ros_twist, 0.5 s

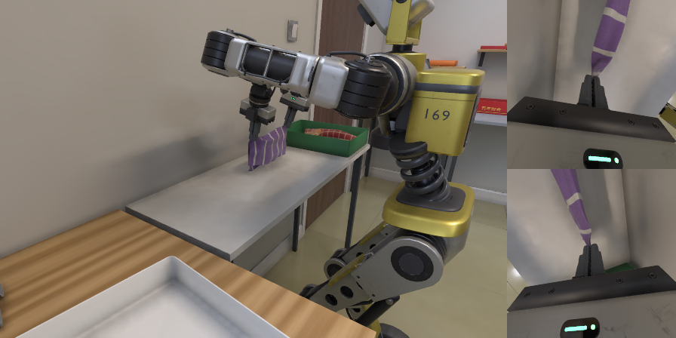R 485 -254 140, 24 14 -96, 97 0 24, 2. L 477 -19 140, 26 -12 -96, -97 -7 -25, 3. Base. Camera -150 805 413, 57 -74 -35, -79 -61 1

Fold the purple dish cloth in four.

right_twist: {linear: {x: -0.037, y: 0.001, z: -0.068}, angular: {x: 0.01, y: -0.33, z: -0.04}}
right_gripper: {position: 0.000}
left_twist: {linear: {x: -0.036, y: -0.001, z: -0.067}, angular: {x: 0.00, y: -0.31, z: 0.03}}
left_gripper: {position: 0.000}
cmd_vel: {linear: {x: 0.000, y: 0.000}, angular: {z: 0.000}}
